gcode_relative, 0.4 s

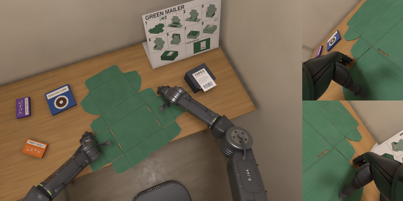R 663 -211 824, -13 -8 -99, 96 23 -14, 81, tips 13 -10 103, 18 89 104, 3 90 105, -11 90 102, -24 88 86. L 570 194 824, -15 2 -99, -96 -22 14, 81, tips 13 10 103, 18 -89 104, 3 -90 105, -11 -90 102, -24 -88 86. Base. Camera 354 -27 1788, 32 -11 -94, -35 -94 0

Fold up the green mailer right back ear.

T1 G91 G1 X0.8 Y0.0 Z-7.7
T2 G91 G1 X0.5 Y-0.3 Z-8.4
